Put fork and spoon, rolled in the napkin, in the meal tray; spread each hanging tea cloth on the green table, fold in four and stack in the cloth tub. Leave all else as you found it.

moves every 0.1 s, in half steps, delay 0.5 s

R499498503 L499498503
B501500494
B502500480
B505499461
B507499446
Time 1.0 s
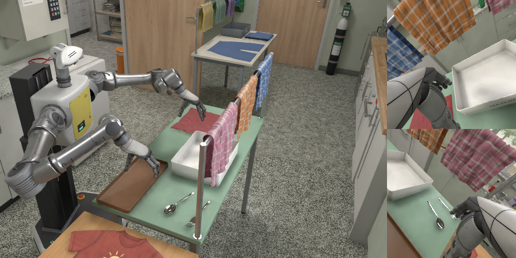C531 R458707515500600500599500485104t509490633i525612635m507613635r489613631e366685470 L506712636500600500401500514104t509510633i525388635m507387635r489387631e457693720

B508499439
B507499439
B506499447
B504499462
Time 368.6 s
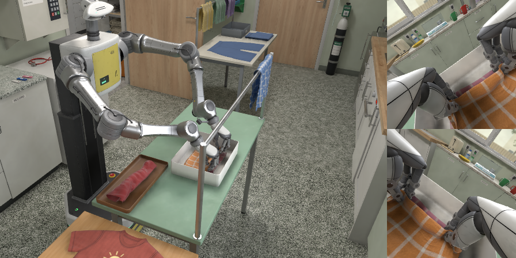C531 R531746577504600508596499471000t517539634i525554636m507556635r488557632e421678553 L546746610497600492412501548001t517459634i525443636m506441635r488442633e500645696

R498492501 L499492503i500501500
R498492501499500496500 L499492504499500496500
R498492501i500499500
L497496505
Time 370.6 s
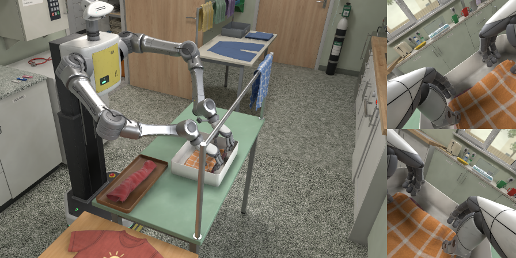C531 R532743576507600507595496470038t514523634i525578636m506578635r488578631e420677552 L547744611500600491412504548038t514476634i525422635m507422635r488422631e500644698

R473434502501504483500 L488434535488496489500e513478559
R470436504501504483500 L488436546484496490500i500499500m500499500e513484573
R467446509503504482500 L487446557484496490500e510488577
R470450510501502479500 L489452558485498486500
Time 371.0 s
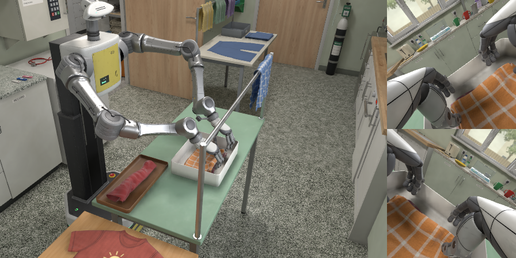C531 R532738576511599504595491470054t513516634i525586636m506586635r488587631e418677549 L547738612504599488413509548054t513484634i525414635m507414635r488413631e502640703

R471456509497498478500 L490456554486502483500
R475466508491490478500 L491466545489510478500
R480470509486482477500 L493472538492518475500
R482474508486478477500 L495476535493522473500
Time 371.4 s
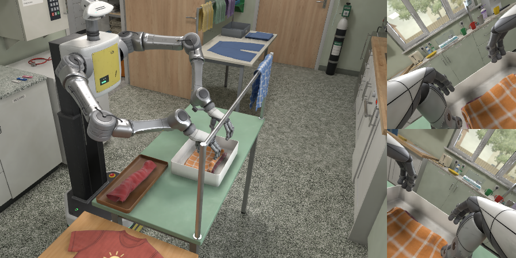C531 R527725576523597504592479467059t512513634i525588636m506588635r488589631e410675543 L545725618513597480412521544059t512487634i525412635m507411635r488411631e504635718

R484476507484476476500 L494476533495524472500e496518558
R484478507484476476500 L494478533495524472500e494516552
R483480506484476476500 L493480532495524472500
R485482507484476476500 L495482531493524473500
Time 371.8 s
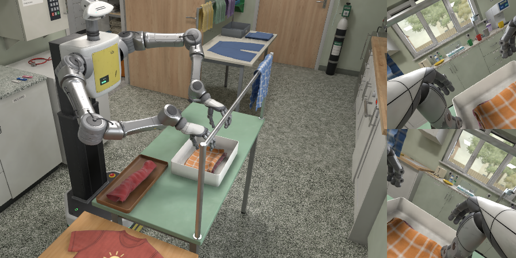C531 R522716578538592502589464472059t512513634i525588636m506588635r488589631e401678540 L544716628525592471418537544060t512487634i525411635m507411635r488411631e505637734

R485482507484478476500 L495484529493524473500
R487484506484478476500 L497486528493524473500
R487486504484476476500 L496486527495522472500
R489488506484476476500e482530510 L498488526495522472500e488522535
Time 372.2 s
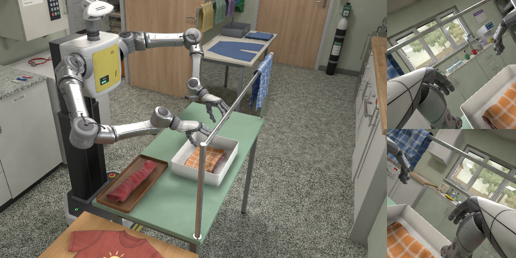C531 R520711579553585499584447491059t512513634i525588636m506588635r488589631e393682538 L543711634538585462435553554060t512487634i525411635m507411635r488411631e503640746

R489488506484478478500e476556524 L497488522493524473500
R491490505484478478500e478580541 L500490521493524473500
R491494505486476475500e479592553 L500494519495524472500
R495494504484476476500e490586560 L499494515495522472500
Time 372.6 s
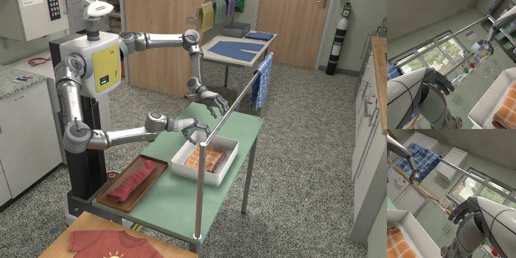C531 R518707580567574499574434511059t512513634i525588636m506588635r488589631e386689538 L543707640547574452457567561060t512487634i525411635m507411635r488411631e501645757

R495500504484478478500e496582566 L497498511496522474500
R497500503487480479500 L499500509494520477500
R497498503489484480500 L498500507496518480500
R498500501491488486500 L497500503497514484500
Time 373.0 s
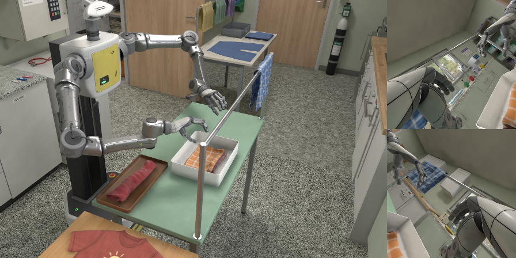C531 R516704581578562503559425530059t512513634i525588636m506588635r488589631e380701544 L543704643552562441481575563060t512487634i525411635m507411635r488411631e499648762

R499500503492492490500 L498498501499510490500
R498498501496496495500 L498498501
R498498501499498498500
hold
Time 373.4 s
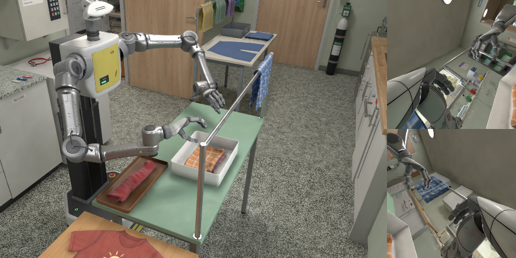C531 R516703582586550509541421546059t512513634i525588636m506588635r488589631e380714556 L543704645553550431505579561060t512487634i525411635m507411635r488411631e499648762

hold
L498498501499500498500
hold
B500502500
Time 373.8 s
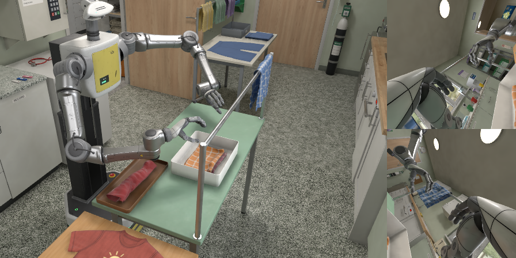C531 R516703583588545512534421551059t512513634i525588636m506588635r488589631e380717558 L543704646552546428513579560060t512487634i525411635m507411635r488411631e499647761

B500510500
B501521500
B501533501
B501543501
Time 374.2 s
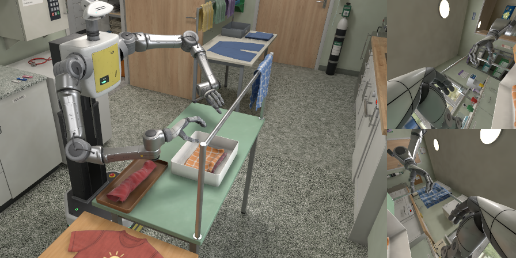C531 R516703583588545512534421551059t512513634i525588636m506588635r488589631e381717558 L543704646552545428514579560060t512487634i525411635m507411635r488411631e499648761

R501496510 B501552501
L499496503500500500500 B502559501
B502565502
L498498501 B502568502
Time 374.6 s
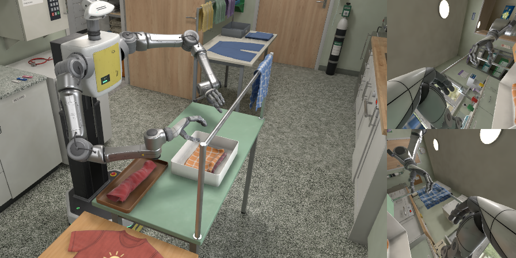C531 R519703589588545512533421551059t512513634i525588636m506588635r488589631e384717565 L546703651552546428514579560060t512487634i525411635m507411635r488411631e502648768

B502570501
B503571501
B502569502
B502564502
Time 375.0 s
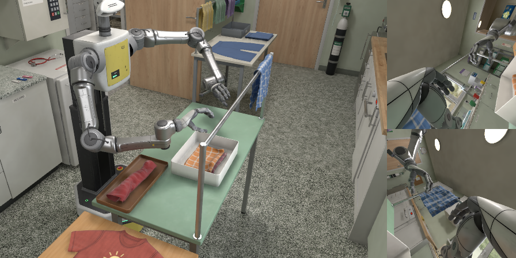C531 R529703611588545513533421551059t512513634i525588636m506588635r488589631e394717586 L556703674553546428514579560060t512487634i525411635m507411635r488411631e512647789

B502558501
B502551501
B501543501
B501532501
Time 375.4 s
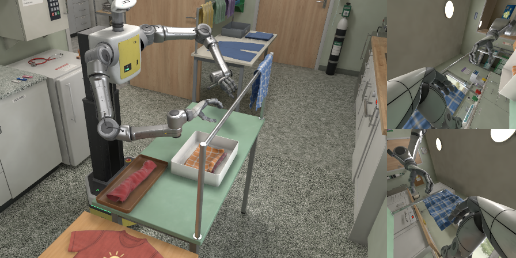C531 R542703638588546513533421552059t512513634i525588636m506588635r488589631e407717613 L569704701553546428513579560060t512487634i525411635m507411635r488411631e524647816

B500521501
B500509501
hold
hold
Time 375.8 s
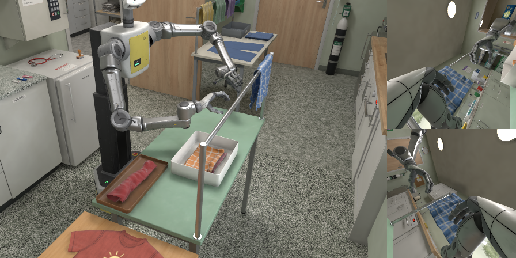C531 R552703659588546513533421552059t512513634i525588636m506588635r488589631e416717632 L578704722553546428513579560060t512487634i525411635m507411635r488411631e533647836

hold
hold
hold
hold
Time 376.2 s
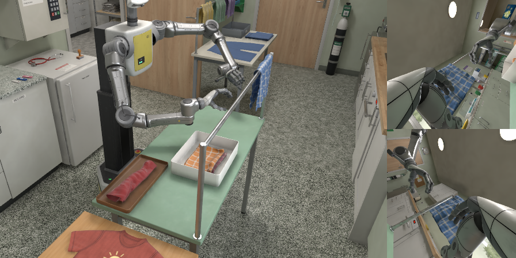C531 R554703664588546513533421552059t512513634i525588636m506588635r488589631e419717637 L580703727553546428513579560060t512487634i525411635m507411635r488411631e535647841

hold
hold
R499498498497500497500 L499498498501500496500
R502496499492498494500 L501496497501500491500
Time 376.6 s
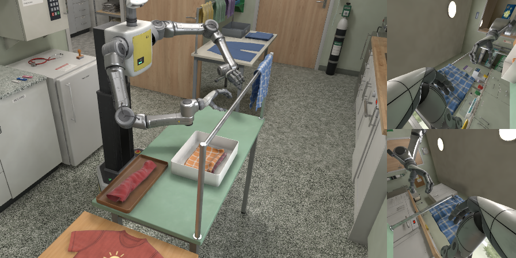C531 R554703664588546513533421552059t512513634i525588636m506588635r488589631e419717637 L580704727553546429513579560060t512487634i525411635m507411635r488411631e535647841

R504496499485498492500 L503496495503502484500
R508494498480498490500 L504494492504502480500
R509496495477498487500 L507494489504502473500
R511494494474496483500 L509494489505504471500
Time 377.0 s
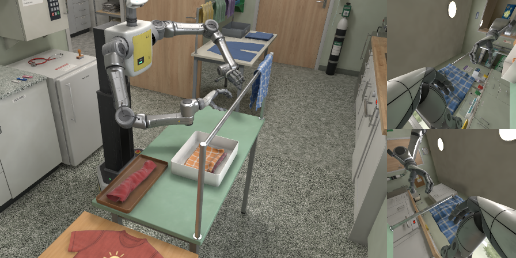C531 R554703663588545513532421552059t512513634i525588636m506588635r488589631e419717637 L580703726553545429514579560060t512487634i525411635m507411635r488411631e535648841

R510494492472496484500 L509494489507504468500
R512494492470496485500 L511492490507502468500
R512494492469496483500 L509494489507502468500
R513494494469496483500 L509494489507504468500
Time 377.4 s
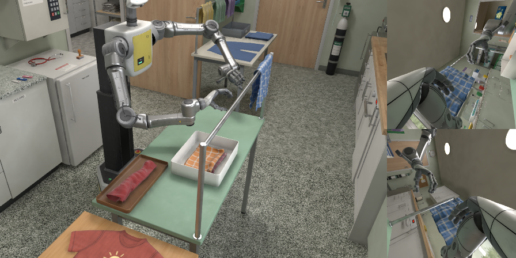C531 R556702663591540509526427563059t512513634i525588636m506588635r488589631e421718639 L582702725559539429525575562060t512487634i525411635m507411635r488411631e536648839

R511494494472496484500 L510494491507504468500
R512494492472498484500 L511494490507502468500
R512494492471498482500 L511494488506502467500
R513494494469496483500 L511492488506502467500
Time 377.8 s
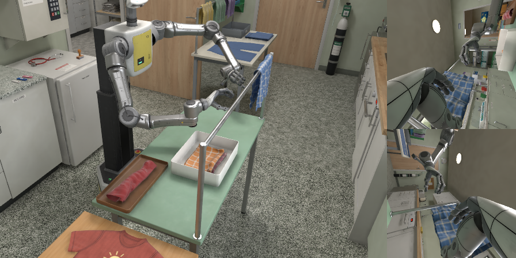C531 R559701661595530504516439578059t512513634i525588636m506588635r488589631e425717640 L585701723565528429542564564060t512487634i525411635m507411635r488411631e537649836

R512494492470496485500 L511492490505504469500
R512494492472496484500 L509492489505504469500
R512494492472496484500 L509494489507502468500
R510494492472496484500 L511494490507502468500
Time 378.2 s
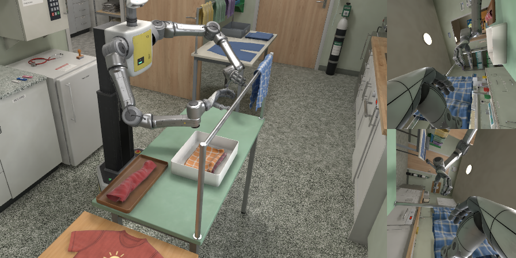C531 R562700659598519501507455589059t512513634i525588636m506588635r488589631e429717642 L587700720568516429557550566060t512487634i525411635m507411635r488411631e538649833

R510494492474498485500 L510494492506502473500
R508496493477498488500 L508496491505502477500
R505496496482498491500 L504496494503502482500
R503496497487498494500 L503494497502502487500
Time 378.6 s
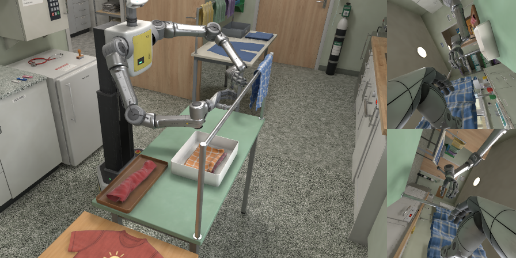C531 R565699657600507502500475597059t512513634i525588636m506588635r488589631e433715642 L590698718569503427568533566060t512487634i525411635m507411635r488411631e539649829

hold
hold
hold
L498498501
